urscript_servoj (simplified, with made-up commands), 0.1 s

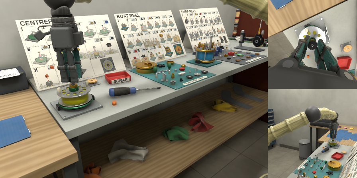R joints 118 18 56 72 124 78 40, 898 -59 113, 0 0 -100, 4 -100 0, 27. Torso joints 413. Base. Camera 641 521 313, 10 -91 -39, -100 -9 -3
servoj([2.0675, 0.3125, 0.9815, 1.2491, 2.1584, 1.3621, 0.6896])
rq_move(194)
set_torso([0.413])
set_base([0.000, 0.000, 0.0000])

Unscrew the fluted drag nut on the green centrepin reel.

servoj([2.0411, 0.3265, 1.0308, 1.2465, 2.1157, 1.3947, 0.2517])
rq_move(255)
set_base([0.000, 0.000, 0.0001])
